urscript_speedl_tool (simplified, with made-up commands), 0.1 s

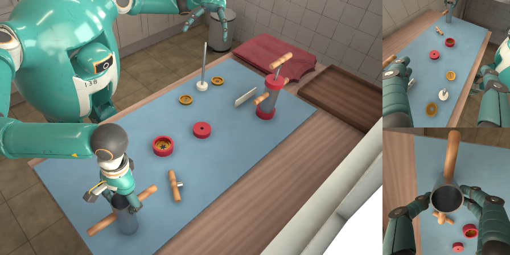R -147 675 362, -2 100 -1, -79 -1 61, 46, tips 0 -32 145, 12 31 147, -12 31 147. L 69 535 959, -26 59 -76, -95 -1 31, 126, tips 0 75 145, 12 -74 147, -12 -74 147. Base. Camera 1683, 3 73 68, 100 -4 0

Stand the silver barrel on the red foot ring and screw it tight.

right: speedl(in_tool([0.000, 0.000, -0.022, 0.00, 0.00, -0.09]), a=5)
right: rq_move(193)
right: set_thumb([0.000, 0.011, -0.004])
right: set_index([0.000, -0.019, -0.007])
right: set_middle([0.000, -0.015, -0.006])
left: speedl(in_tool([0.000, 0.000, 0.000, 0.00, 0.00, 0.00]), a=5)
left: rq_move(0)
left: set_thumb([0.000, 0.000, 0.000])
left: set_index([0.000, 0.000, 0.000])
left: set_middle([0.000, 0.000, 0.000])
set_base([0.000, 0.000, 0.00])
